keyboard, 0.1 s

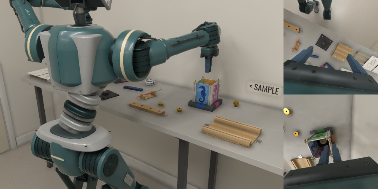R 339 387 1371, 1 100 0, 57 -1 82, 13. L -289 277 1443, 0 100 0, -88 0 47, 110. Base. Camera 562, 0 35 94, 100 1 0

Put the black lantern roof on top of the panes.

B 0 0 2.6
